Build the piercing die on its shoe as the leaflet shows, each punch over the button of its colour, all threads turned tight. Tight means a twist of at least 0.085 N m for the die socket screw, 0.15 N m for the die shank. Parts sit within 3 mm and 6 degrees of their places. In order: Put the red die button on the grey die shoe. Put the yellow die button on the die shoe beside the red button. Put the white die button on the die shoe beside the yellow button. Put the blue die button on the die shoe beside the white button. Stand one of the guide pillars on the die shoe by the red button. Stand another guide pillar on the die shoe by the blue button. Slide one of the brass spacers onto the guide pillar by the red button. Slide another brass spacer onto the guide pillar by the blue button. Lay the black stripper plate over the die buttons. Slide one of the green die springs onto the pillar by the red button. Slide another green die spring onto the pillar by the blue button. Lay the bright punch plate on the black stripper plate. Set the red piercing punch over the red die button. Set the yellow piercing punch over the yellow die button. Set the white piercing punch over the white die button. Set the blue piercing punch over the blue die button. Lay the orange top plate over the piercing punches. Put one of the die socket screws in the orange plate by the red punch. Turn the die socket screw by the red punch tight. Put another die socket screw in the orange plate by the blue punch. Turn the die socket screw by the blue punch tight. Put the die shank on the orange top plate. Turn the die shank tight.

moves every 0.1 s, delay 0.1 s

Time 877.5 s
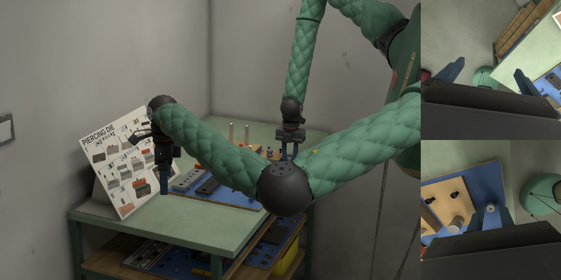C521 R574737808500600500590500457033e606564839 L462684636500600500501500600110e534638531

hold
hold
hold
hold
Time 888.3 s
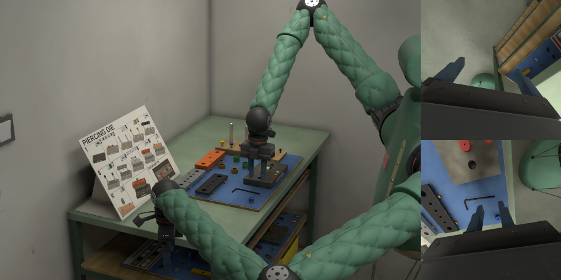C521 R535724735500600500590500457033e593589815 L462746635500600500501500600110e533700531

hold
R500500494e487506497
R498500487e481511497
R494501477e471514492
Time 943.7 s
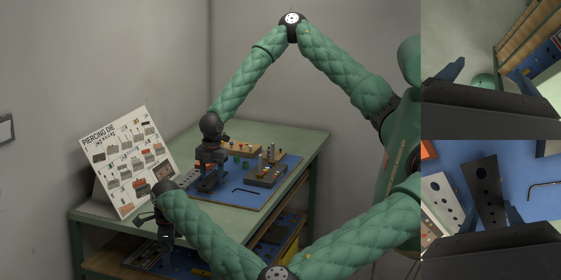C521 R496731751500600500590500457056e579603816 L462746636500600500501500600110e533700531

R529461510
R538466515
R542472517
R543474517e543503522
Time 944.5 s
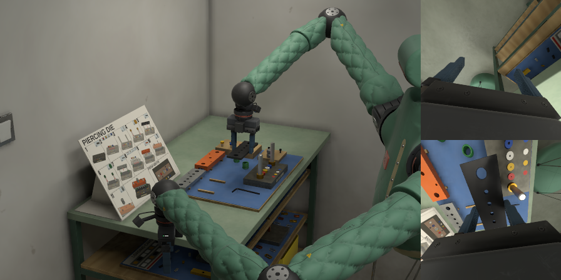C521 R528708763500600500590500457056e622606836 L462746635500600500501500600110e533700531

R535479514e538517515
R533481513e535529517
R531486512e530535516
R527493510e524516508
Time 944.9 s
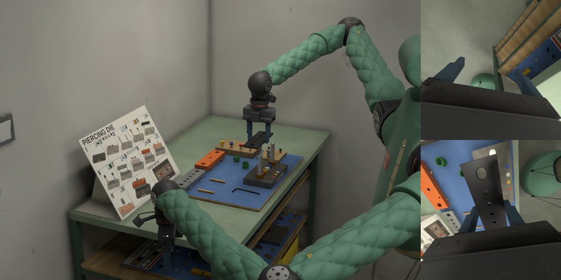C521 R542701769500600500590500457056e640619844 L462746635500600500501500600110e533700531

R520505507e512501501
R512516504e500501500
R506519501
R502513500
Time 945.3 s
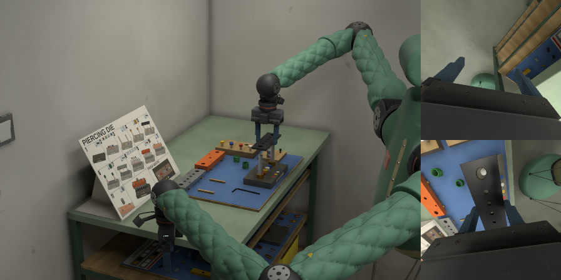C521 R547706771500600500590500457056e645620845 L462746635500600500501500600110e534700531

R502505501
R502499500
hold
R502496499
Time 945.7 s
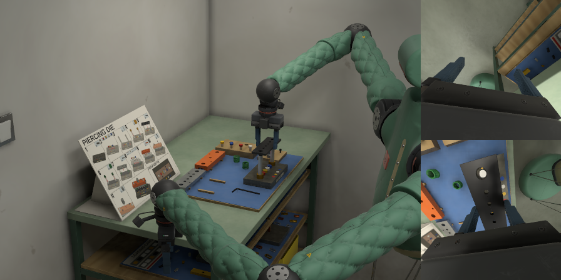C521 R547709771500600500590500457056e644621845 L462746636500600500501500600110e533700531

hold
hold
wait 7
R502497499
R502499499
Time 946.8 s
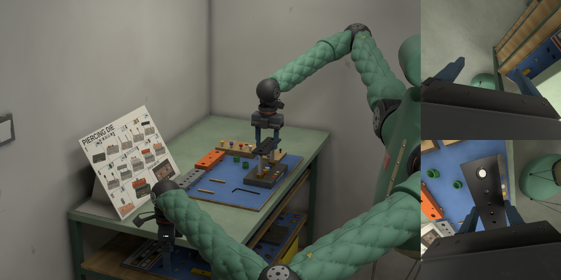C521 R547709771500600500590500457056e644621845 L462746635500600500501500600110e533700531

R502501499
R502501499
R502501499
R502501499
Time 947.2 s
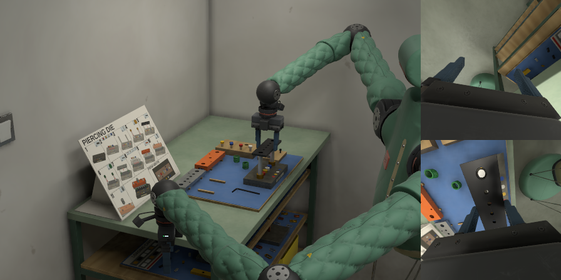C521 R547711771500600500590500457056e644622845 L462746635500600500501500600110e533700531

R502500500
hold
R501497499
hold
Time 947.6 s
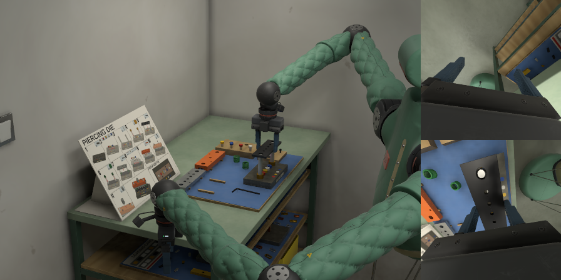C521 R547712771500600500590500457056e643623845 L462746636500600500501500600110e533700531

hold
R502502500
R502508500
R502518500
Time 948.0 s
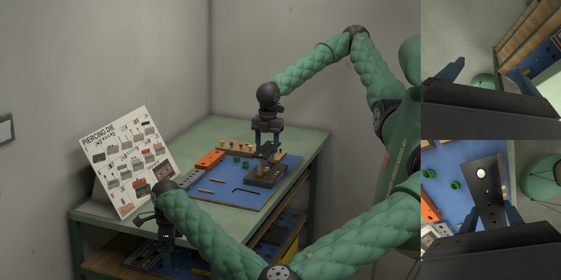C521 R547715771500600500590500457056e643624846 L462746635500600500501500600110e533700531

R502527500
R502529500
R502524500
R502515499
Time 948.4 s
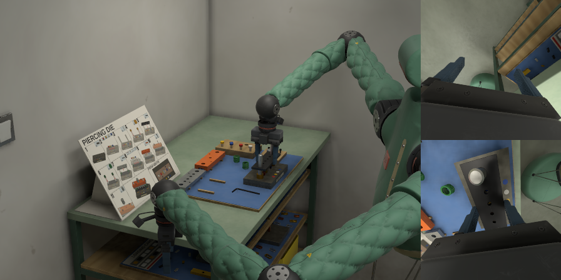C521 R547727771500600500590500457056e639631847 L462746636500600500501500600110e533700532

R502507499
R502501500
hold
hold
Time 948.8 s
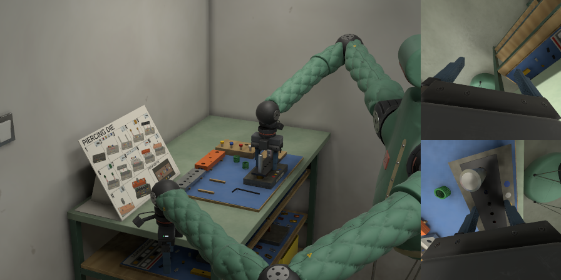C521 R547730771500600500590500457056e638632848 L462746635500600500501500600110e533700531

R502498499500500500510
hold
hold
R502498500
hold
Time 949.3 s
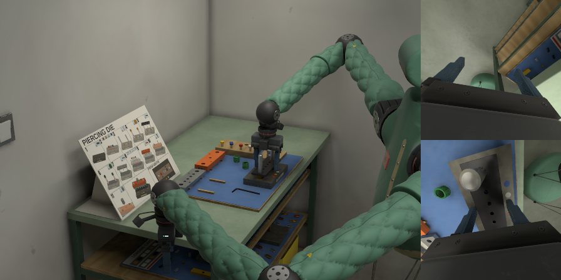C521 R547730771500600500590500457066e638632848 L462746635500600500501500600110e533700531

hold
R501494500
R501489501
R497482505
R492479511500500500489e502491499
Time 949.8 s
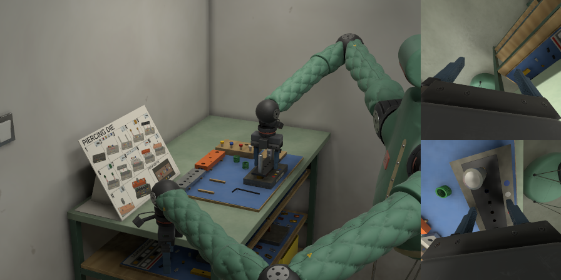C521 R547727771500600500590500457066e639631847 L462746636500600500501500600110e533700531

R483484522e497495498
R476494531500500500485
R471500536
R472503535500500500497
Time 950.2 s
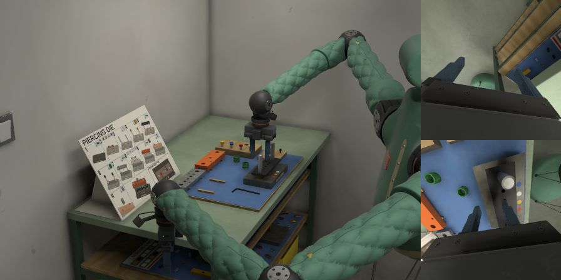C521 R540723779500600500590500457045e640629847 L462746635500600500501500600110e533700532

R477508529
R485513520
R494512510501500501500
R499509504
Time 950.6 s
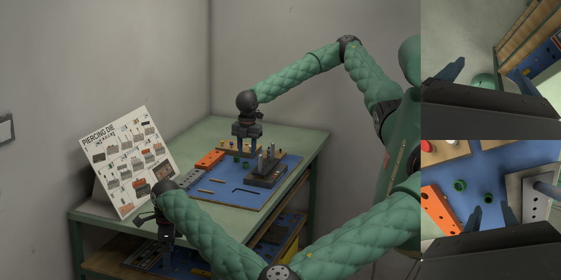C521 R529727792501600499590499457042e637634848 L462746636500600500501500600110e533700531

hold
R502500500
hold
hold
hold
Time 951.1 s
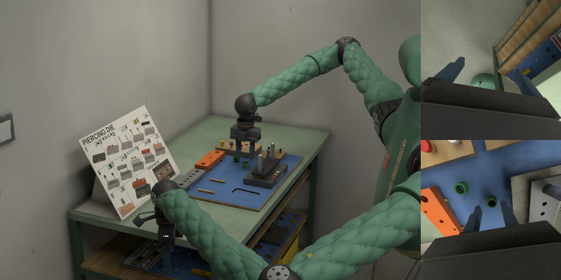C521 R528730793500600500590500457042e636635848 L462746635500600500501500600110e533700531

R503501499
R504505499
R504510499
R503513499
R502512500
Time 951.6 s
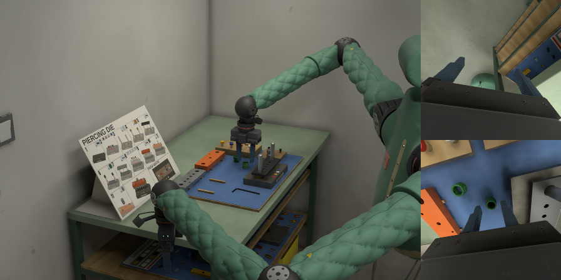C521 R529734793500600500590500457042e635637848 L462746635500600500501500600110e533700531

R502507500
R502502500
hold
hold
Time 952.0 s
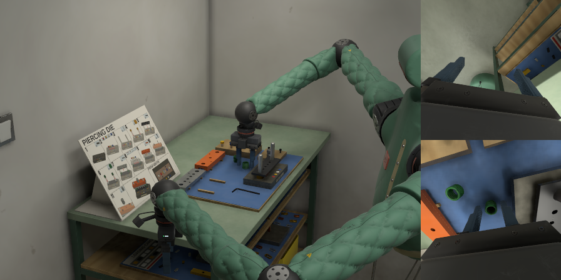C521 R529737793500600500590500457042e634638849 L462746635500600500501500600110e533700531

R503498500500500500460
R502498500500500500460
R502498500500500500460
hold
R503497500500500500475
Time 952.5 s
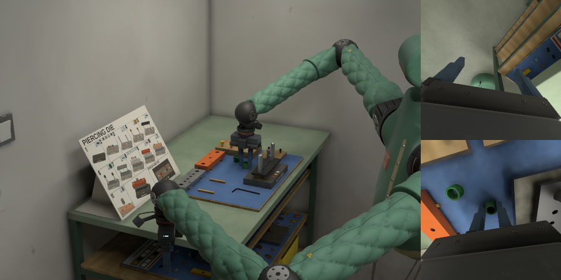C521 R529737793500600500590500457025e634638849 L462746635500600500501500600110e533700531

hold
R502498500
hold
hold
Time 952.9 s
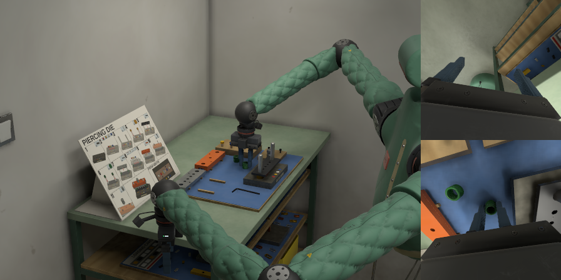C521 R529737793500600500590500457025e634638849 L462746635500600500501500600110e533700531

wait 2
R502493500
R502486499
R503476496
R505468491
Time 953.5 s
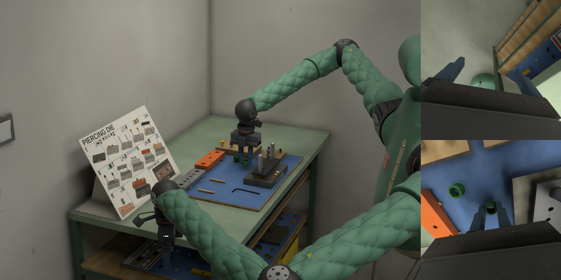C521 R529733792500600500590500457025e635636848 L462746636500600500501500600110e533700531

R509462480
R512462469e493472493
R514464463e489470491
R514465460
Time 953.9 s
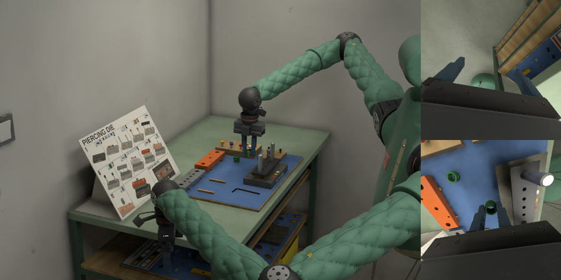C521 R533717781500600500590500457025e635627846 L462746635500600500501500600110e533700531

R514465458
R514466460
R513470463
R511476467
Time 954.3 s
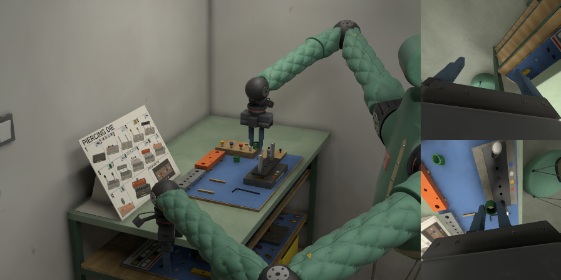C521 R538704764500600501590500457025e632615842 L462746635500600500501500600110e533700532

R509491475
R506506483
R504512492
R502510497
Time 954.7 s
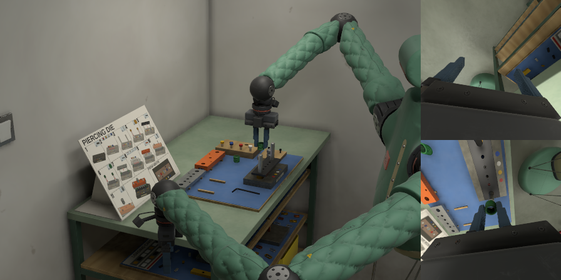C521 R540705756500600500590500457025e627610839 L462746635500600500501500600110e533700532

R501505499
hold
hold
hold
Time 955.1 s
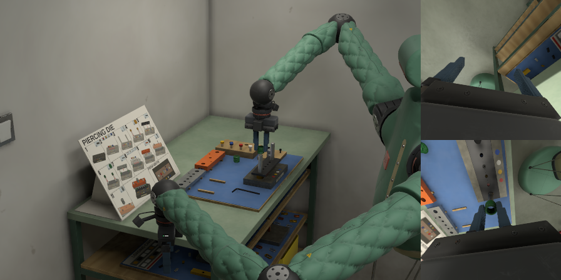C521 R540706756500600500590500457025e627610839 L462746636500600500501500600110e533700532

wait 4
R502499499
R501501499
R501502499
R501503499
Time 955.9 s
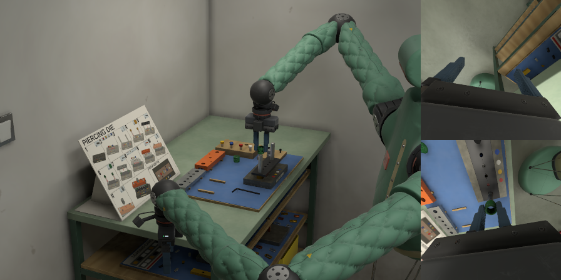C521 R540707756500600500590500457025e626610839 L462746635500600500501500600110e533700532

R502503500
R502503500
hold
R501500499
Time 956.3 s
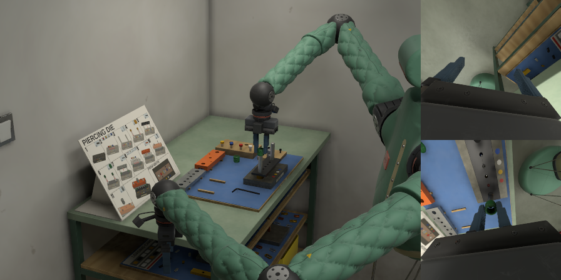C521 R540709756500600500590500457025e626611839 L462746636500600500501500600110e533700532

hold
hold
hold
R502502499
R502509499
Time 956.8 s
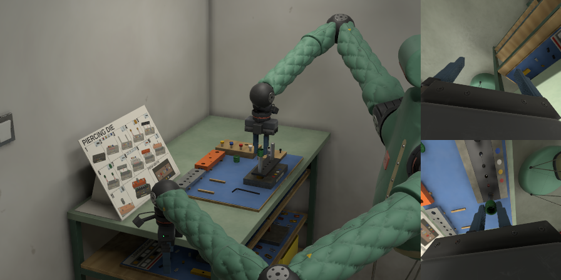C521 R540709756500600500590500457025e625611839 L462746635500600500501500600110e533700532

R501519500
R501525500
R501527499
R501523499
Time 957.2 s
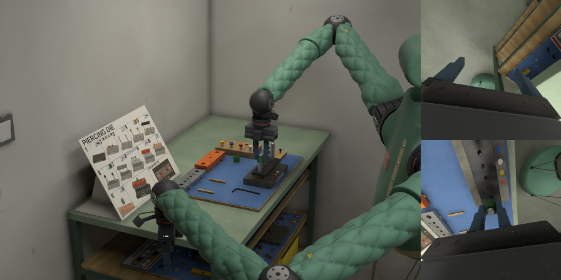C521 R540719756501600500590499457025e620613839 L462746635500600500501500600110e533700532

R501515499
R502508499
hold
hold
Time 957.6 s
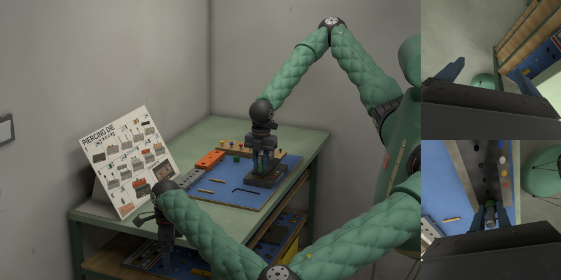C521 R540725756500600500590500457025e618614838 L462746636500600500501500600110e533700531

R501499500
hold
hold
hold
R501499499500500500512
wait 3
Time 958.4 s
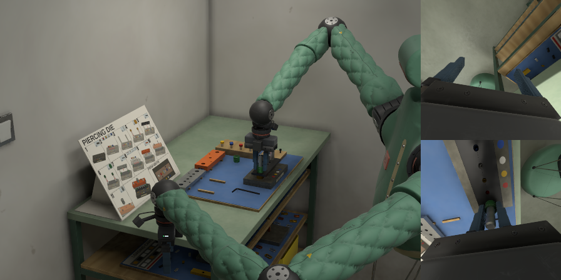C521 R540725756500600500590500457025e618614838 L462746636500600500501500600110e533700532

hold
hold
hold
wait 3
R501493500
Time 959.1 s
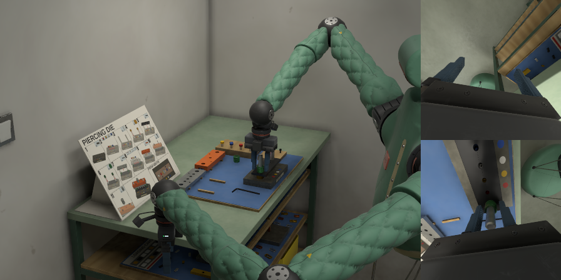C521 R540725756500600500590500457037e618614838 L462746635500600500501500600110e533700531

R501486500
R501476499
R502467500
R500462503
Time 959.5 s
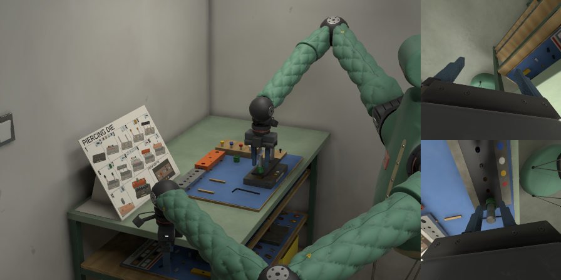C521 R540718756500600500590500457037e623612839 L462746636500600500501500600110e533700531

R498465509
R493479521
R488495534501500500503
R484507543
